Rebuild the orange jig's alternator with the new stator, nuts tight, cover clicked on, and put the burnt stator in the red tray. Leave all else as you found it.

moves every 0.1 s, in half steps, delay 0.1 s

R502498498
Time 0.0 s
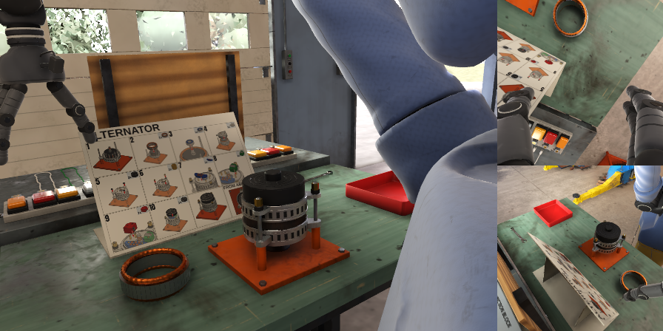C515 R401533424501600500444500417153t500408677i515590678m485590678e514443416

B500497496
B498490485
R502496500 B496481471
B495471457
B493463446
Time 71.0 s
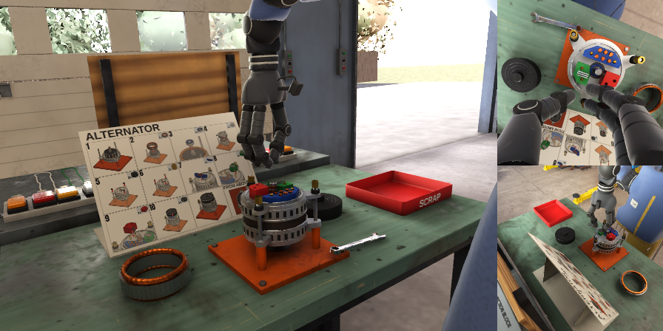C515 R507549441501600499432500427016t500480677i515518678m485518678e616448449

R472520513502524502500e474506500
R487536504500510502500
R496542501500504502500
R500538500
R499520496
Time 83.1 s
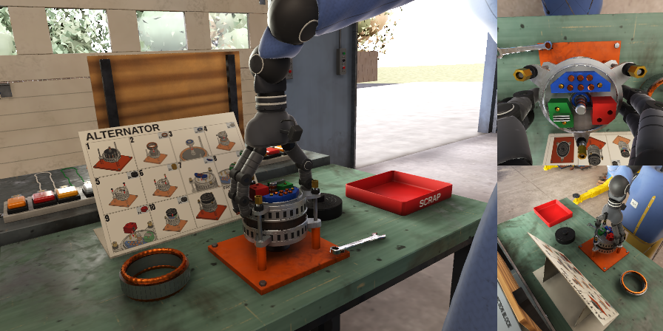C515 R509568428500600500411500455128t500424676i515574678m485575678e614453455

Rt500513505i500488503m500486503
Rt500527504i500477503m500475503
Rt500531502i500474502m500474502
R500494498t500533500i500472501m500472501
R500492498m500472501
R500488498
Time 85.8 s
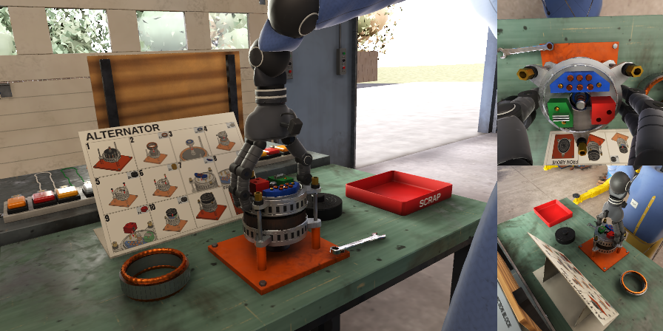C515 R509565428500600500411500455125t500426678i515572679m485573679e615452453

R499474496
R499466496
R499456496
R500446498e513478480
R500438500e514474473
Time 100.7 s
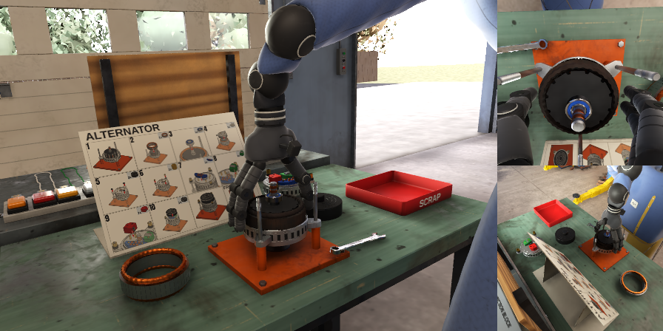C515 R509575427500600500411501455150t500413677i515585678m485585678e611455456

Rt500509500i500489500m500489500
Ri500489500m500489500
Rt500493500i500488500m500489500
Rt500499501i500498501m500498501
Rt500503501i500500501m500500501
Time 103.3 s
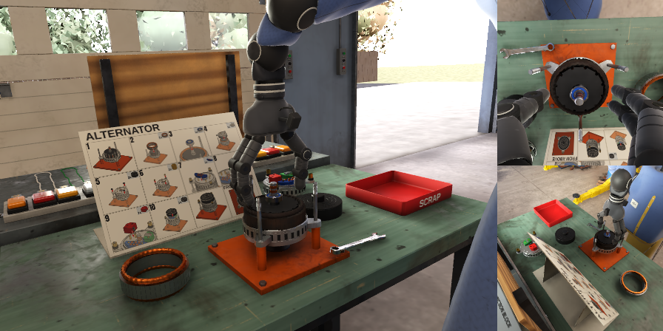C515 R509562427500600500411500455106t500435676i515563678m485563678e615450451

Rm500515500
Rt500493500
Rt500495499i500501500
Rt500497499
Rt500499500
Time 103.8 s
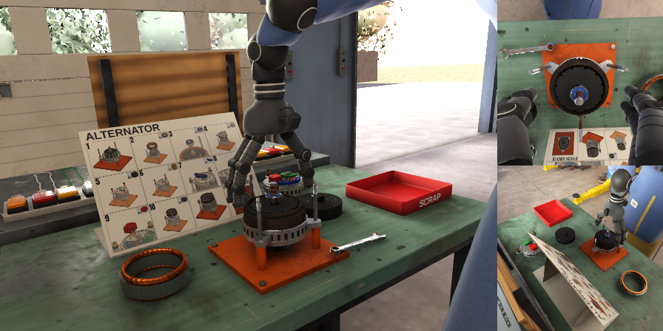C515 R509562427500600500411500455151t500413677i515586678m485585678e615450451

Rt500501500
R500504498t500501500
R500528498
R498552498
R498558498
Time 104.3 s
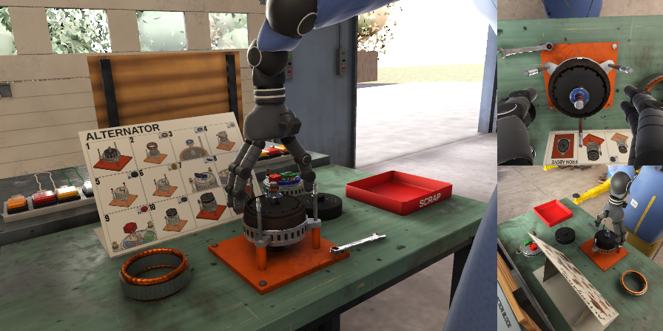C515 R509566427501600500411501455150t500413677i515586678m485585678e614451452

R498546498e490524522
R499522496500500502500e498512511
hold
hold
R500498498
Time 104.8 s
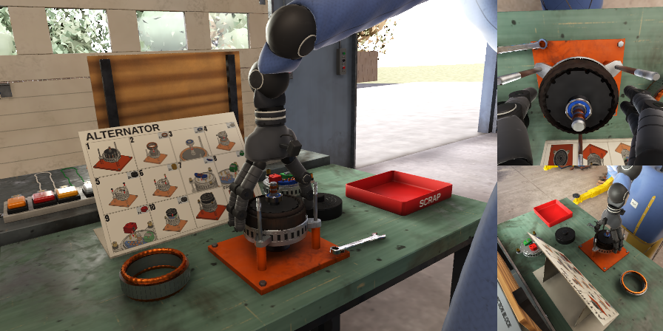C515 R509575427500600500411500455150t500413676i515586678m485585678e611455456

Rt500505500i500495500m500495500
Rt500512500i500488500m500489500
Rt500512500i500489500m500489500
Rt500509500i500489500m500489500
Rt500502500i500489499m500489499
Rt500493500i500489499m500489499
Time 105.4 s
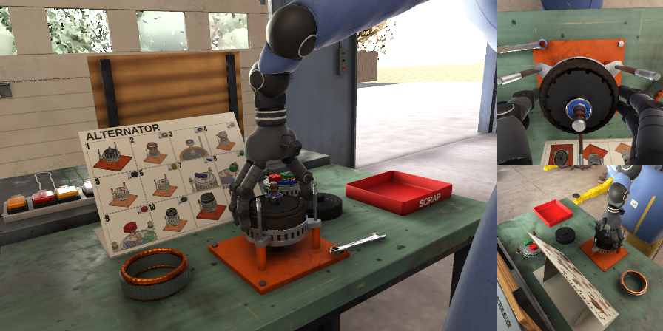C515 R509575427500600500411500455127t500424676i515573678m485573678e611456456

Rt500497501i500501500m500501500
R500500498t500504501i500499501m500499501
Rt500511501i500494501m500494501
Ri500493501m500493501
hold
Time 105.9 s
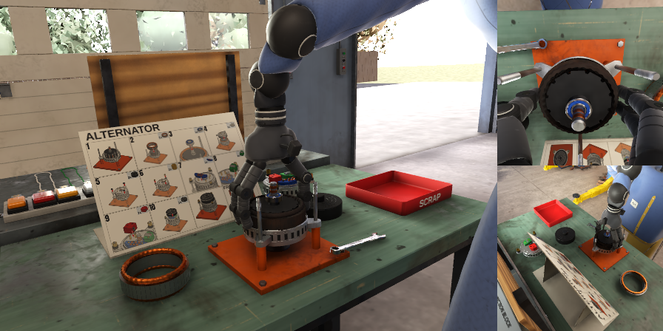C515 R509574427500600500411500455124t500424677i515569678m485570678e611456457

R498496498i500493501m500493501
R500494498t500508501m500492501
R500492498i500492500
R500490498t500509501m500491500
Rt500510502i500491501m500490501
hold
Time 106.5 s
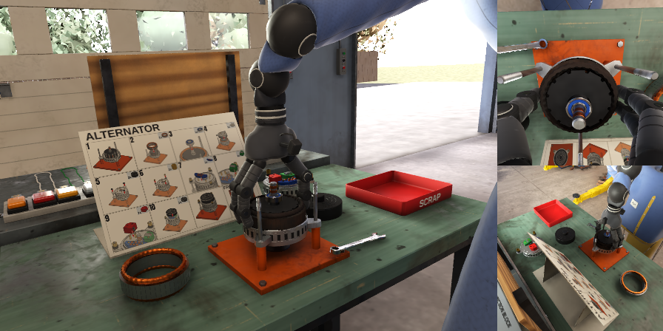C515 R509574427500600500411500455121t500425677i515568678m485568678e611455456

Rt500512502i500490501m500489501
hold
Rt500513502i500488501m500488501
R500498498t500514502m500487501
R500502498t500515502i500487501m500486501
hold
Rt500517502i500486501m500485501
hold
Rt500519502i500484501m500484501
hold
Rt500520502i500483501m500482501
Rt500521502i500482501m500481501
Rt500522502
Rt500523501i500481500m500480500
hold
Rt500525501i500480500m500479500
hold
Rt500527502i500479501m500478501
hold
Rt500528502i500477501m500476501
R500496498t500529501
R500494498t500530501i500476500m500475500
R500490498
R500486498t500532501i500474500m500473500
hold
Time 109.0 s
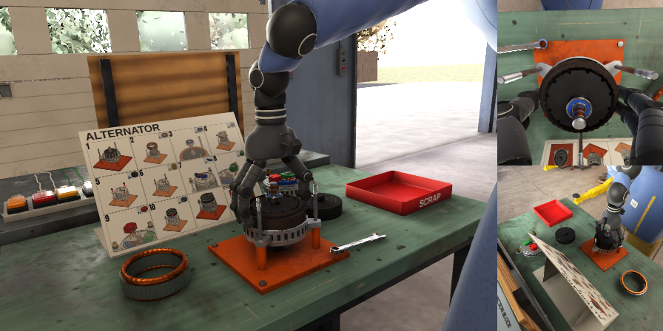C515 R509574427500600500411500455119t500426677i515567678m485568678e611456456

Rt500534500i500473500m500472500
R497490496
Rt500535500i500472500m500471500
R500486498
R500472498
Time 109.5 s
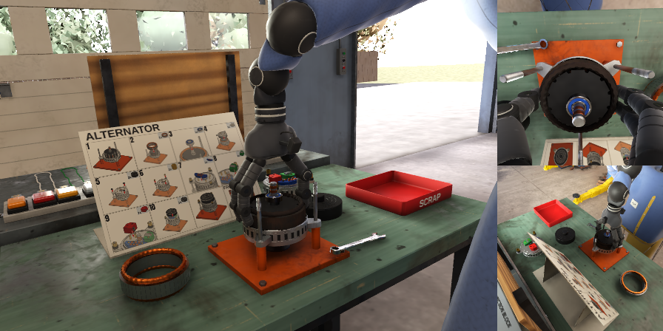C515 R509573427500600500411500455119t500426677i515567678m485568678e612455456

R499454496e511480484
R499442496e514474477
R499430496e516472475
R500414498e519468468
R500410498e520466462
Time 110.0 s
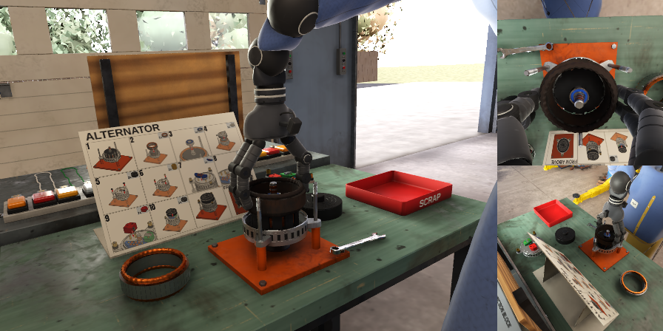C515 R509562427500600500411500455119t500426677i515567678m485568678e615450452

R502416500e520468464
R509430507500502498500e522474472
R523452518500506500500e532484486
R540470532500508500500e544494499
R556488543500510500500e557504511
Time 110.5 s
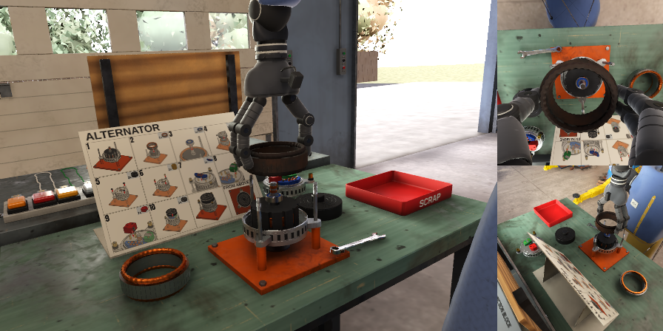C515 R511544429500600500410500457119t500426677i515567678m485568678e622443445

R566500552500512500500e564510517
R577506560502516498500e575516522
R586508566502516498500e581518523
R591516570502516498500e585522522
R591520570502516500500e587526520
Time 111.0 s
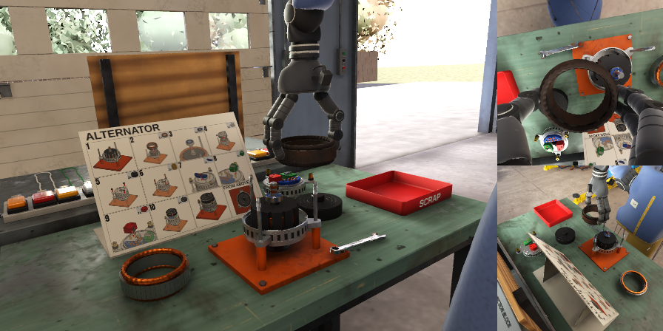C515 R528545443500600500406500467119t500426677i515567678m485568678e642446450

R589526568502516498500e584526514
R586528564502516498500e578506491
R583528561502514498500e573506488
R583528561502514498500e573520502
R584532565502514500500e571534512
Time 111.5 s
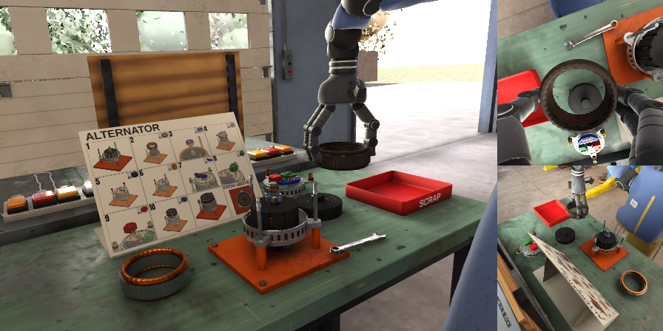C515 R554555463500600500402500482119t500426677i515567678m485568678e664452452

R586532566502516500500e571536510
R588530566502516498500e570538508
R588528566502516498500e568540507
R588526566502516498500e566540505
R588526566502516498500e563538503
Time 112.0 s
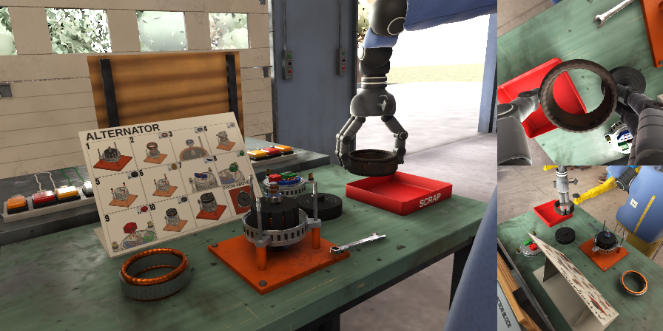C515 R578565482499600499400499496119t500426677i515567678m485568678e684462454

R581522561502514498500e555536503
R573518557502512498500e547534502
R554512542502510498500e535526500
R537506526502508498500e522516498
R516498511e510506500
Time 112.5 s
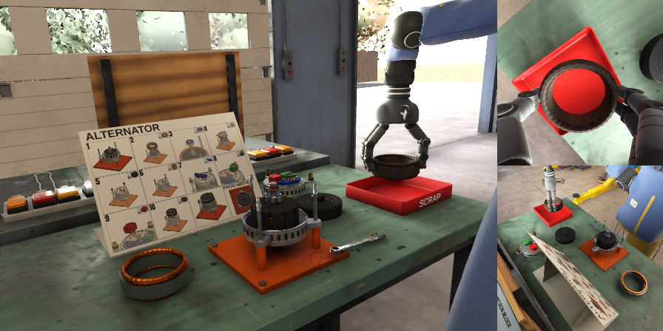C515 R599573498499600499400499508119t500426677i515567678m485568678e699472455

Re502502502
R498488498
hold
R500490498502500500500
hold
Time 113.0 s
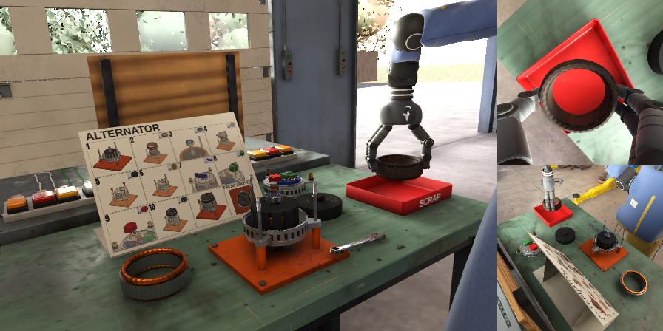C515 R601574499500600499400500510119t500426677i515567678m485568678e700472455

R500504498502502500500
R504524501500506500500e508518511
R507544503500508500500e511528516
R507552503e509532519
R502544500502502500500e507526517
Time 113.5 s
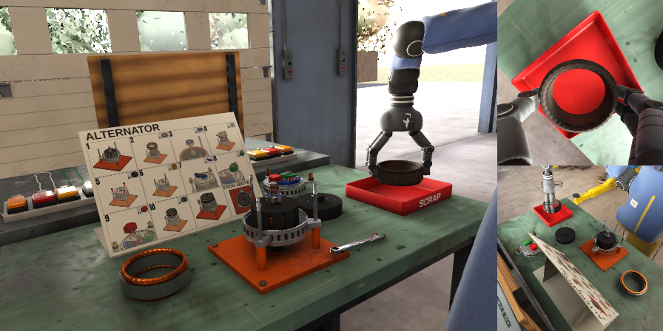C515 R602580500500600500401500514119t500426677i515567678m485568678e701475457

R500530498e504520513
R499518496e506514509
R499514496e505514507
R500508498e503510504
Re502506502
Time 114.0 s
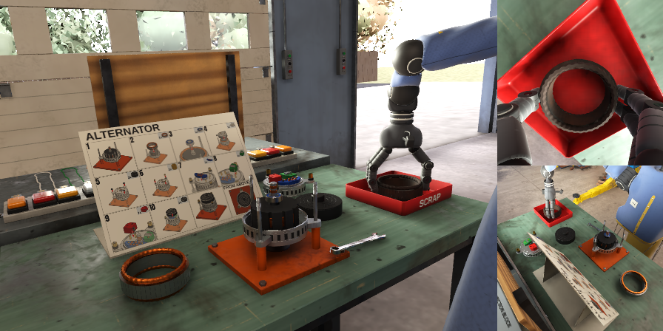C515 R602591501500600501401500514119t500426677i515567678m485568678e701480460

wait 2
R500498498500500500500t500534501i500474500m500472500
R500502498t500516502i500487501m500487501
Rt500499500i500500501m500500501
R500500498t500498500i500502500m500502500
R500496498t500498500i500503500m500503500
R499478496t500497500i500503500m500503500
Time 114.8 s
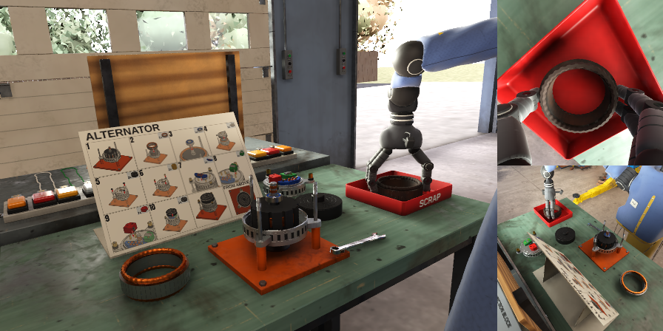C515 R602591501500600501401500514123t500424677i515569678m485570678e701480460

R499458496t500493500i500510500m500509500e502484487
R497440494t500495500i500510500e499474482
R493432493500500500500t500498500i500507500e495472481
R477438484t500501500
R457456475500498500500
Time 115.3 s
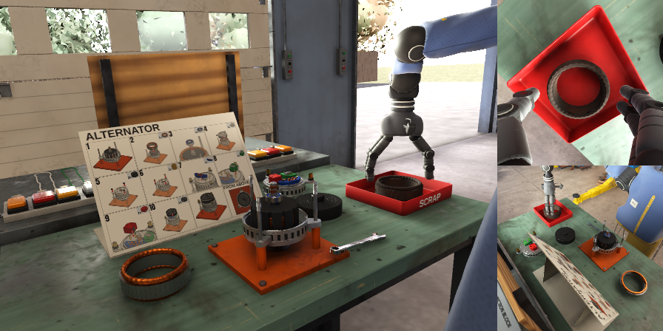C515 R602580500500600501401499514139t500417677i515579678m485579678e701475456

R437478466500494500500
R426494458500494498500e446478515
R410500448500494500500e432476518
R397500441498492500500e422476519
R388498440498490502500e414480521
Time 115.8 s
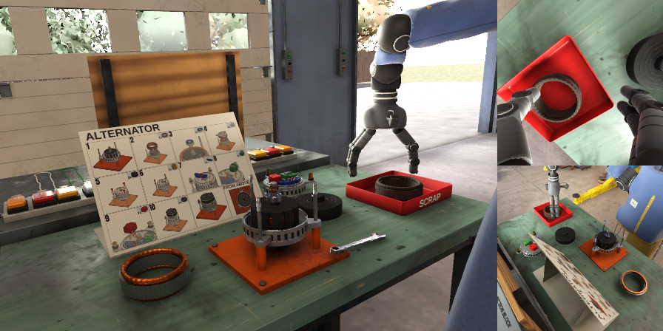C515 R585575491500600501401500511139t500418676i515580678m485579678e687467458

R383494445500490502500e408480520
R384494449500492502500e404484518
R382492453498492502500e401486515
R381488459498490502500e398488511
R380484464498490502500e398488507
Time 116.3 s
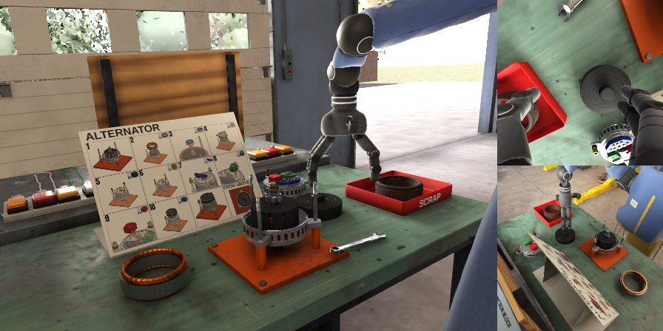C515 R554574477501600501400501502139t500418676i515580678m485579678e660460462

R380486464498492502500e395490502
R381484468500492502500e394492498
R381482470500490502500e395496494
R382482472500490502500e397498489
R383484471500492502500e398500485
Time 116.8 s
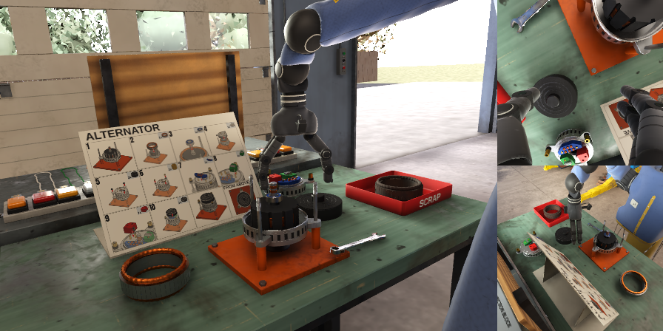C515 R522571468501600500400501494139t500418676i515580678m485579678e629456460

R385484471500492502500e397500481
R384486465500492502500e397504477
R383488457500492502500e394506471
R386492449500492502500e397508469
R390494440502492502500e401510466
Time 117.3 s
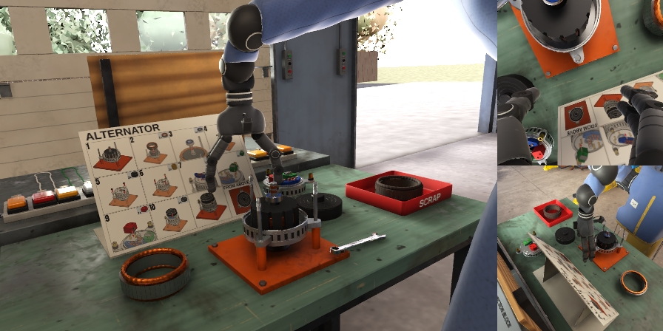C515 R494568461501600500401501487139t500418676i515580678m485579678e600456453

R398502426502494502500e406514463
R406508415500496502500e413518464
R423516406500496502500e426518470
R437520395e435518475
R449526389e441520476
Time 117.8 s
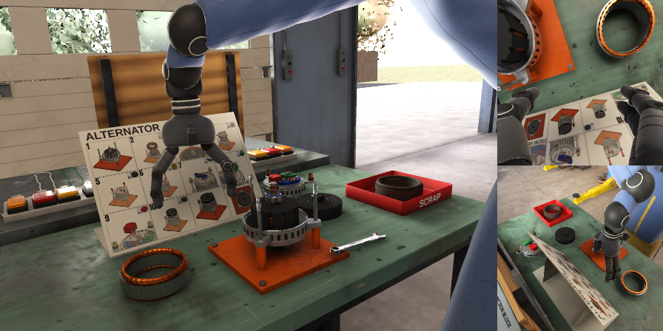C515 R465569440501600500402501481139t500418676i515580678m485579678e575458442

R456528388e445522477
R466526398e452520480
R474522417e460518482
R480518441e470516489
R488514466e481514497
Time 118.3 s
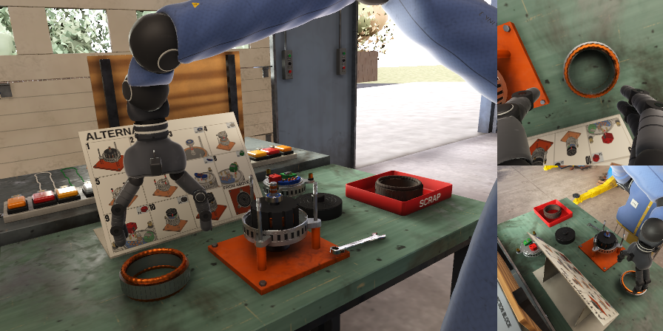C515 R454576413500600501402501481139t500418676i515580678m485579678e560462434

R495506485
hold
hold
hold
hold
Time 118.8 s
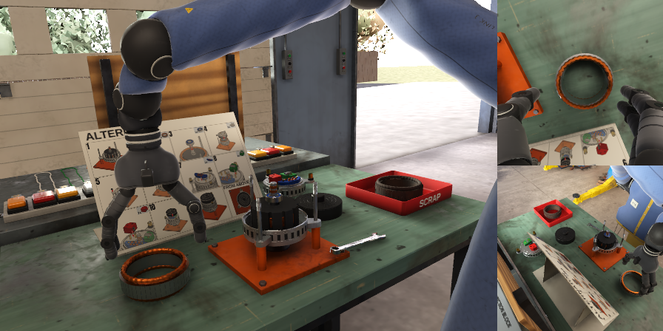C515 R452578409500600501402500481139t500418676i515580678m485579678e558464433

hold
R502498498
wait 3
R496506490500476500500t500495500i500506500m500507500
R491516483498456500500
R491532483500462500500m500505500
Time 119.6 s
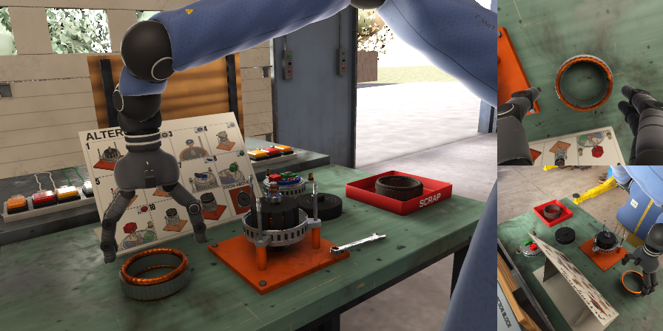C515 R452580408500600500405500469145t500416676i515583678m485583678e557464433

R496546489500476500500e482516499
R499552494
R502548498
R502528498
R502508498
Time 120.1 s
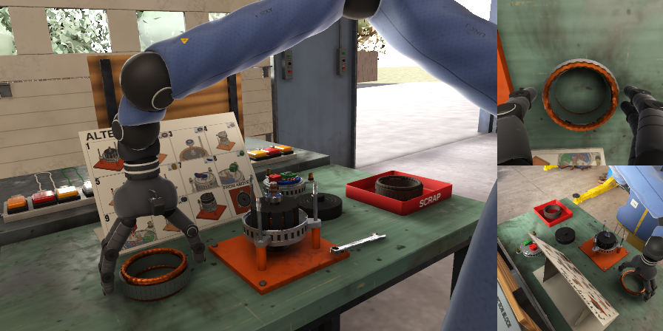C515 R451592406500600500411500455150t500413676i515586678m485586678e553468433

hold
hold
Rt500505500i500496500m500496500
Rt500513500i500488500m500488500
Rm500488500
Rt500509500i500489500m500489500
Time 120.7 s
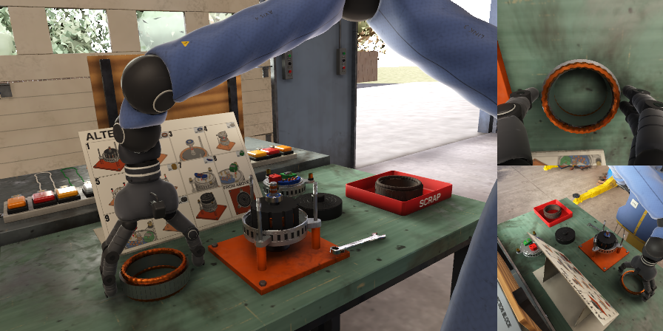C515 R451592406500600500410500455140t500419677i515581679m485581678e553469434

Rt500505500i500489500m500489500
Rt500504500i500489500m500501500
Rt500499502i500497501m500496501
Rt500513504i500489502m500487502
Rt500527503i500479502m500476502
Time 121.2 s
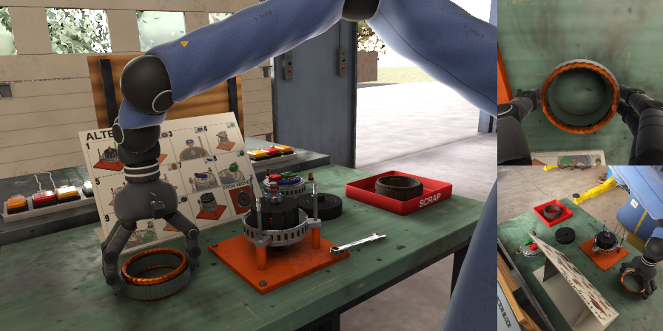C515 R450592406500600500410500455123t500426677i515570678m485572678e553469434

Rt500532501i500475501m500474501
Rt500533499i500472500m500471500
Rt500533499m500470500
Ri500471500
Ri500472500m500471500
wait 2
R500494500
R500490500
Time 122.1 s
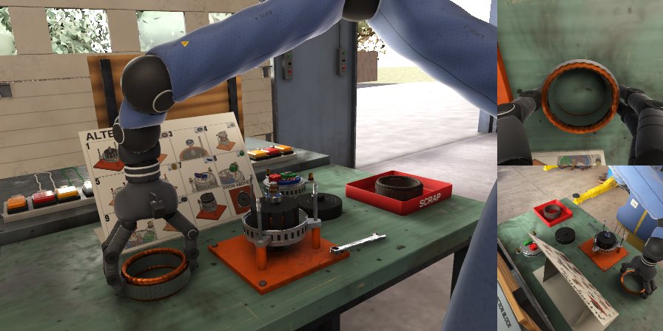C515 R450592406500600500410500455119t500428678i515569679m485570679e553469434

R502472500
R504450499
R510420500e527458481
R519398505e539448479
R537388512e555444487
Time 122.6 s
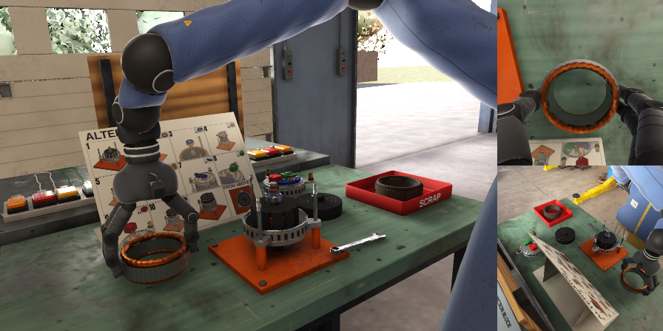C515 R452581406500600500410500455119t500428678i515569679m485570679e556464432

R552394520e566446495
R565400525e577446499
R572406530e582450502
R581414533e586454506
R587424532e591458509
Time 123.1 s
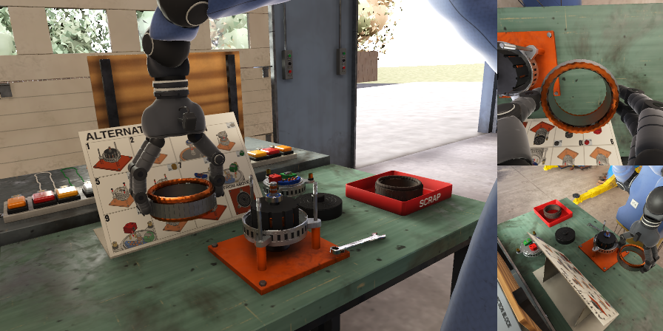C515 R467556413499600500410499455119t500428678i515569679m485570679e576450431

R593444533e594468514
R599460534e595476520
R601474535e594484527
R599480534e592488525
R586486528e580492519
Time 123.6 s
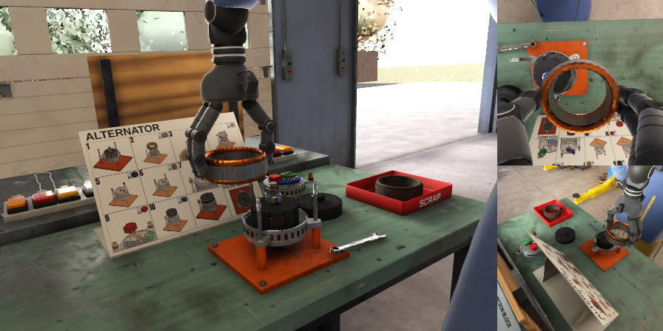C515 R493545422499600500410499456119t500428678i515569679m485570679e602442437

R567492521e561498514
R549506516502498498500e543504515
R539522512e528510520
R521538506e510516525
R506548501e492522526
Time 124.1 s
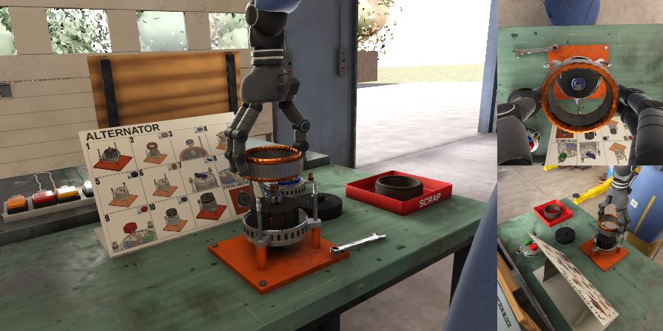C515 R509548428499600500411500455119t500428678i515568679m485569679e619442443

R499546496e486522525
R499536496e489518520
R501516496e496510511
Re499504504
hold
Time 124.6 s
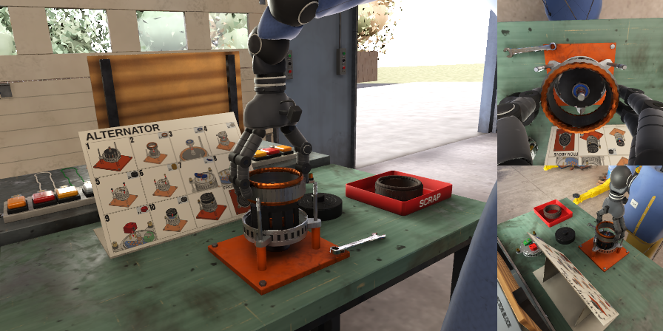C515 R509559428500600500411500455119t500428678i515568679m485569679e617447448

hold
R498494498
hold
R497494496
hold
R497492496
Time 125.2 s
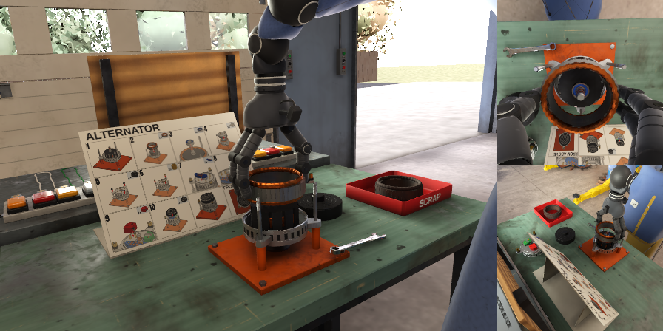C515 R509559428500600500411500455119t500428678i515568679m485569679e616447449

hold
hold
R499514496e495508507
R499534494500502500500e489516516
R499544496e486522523
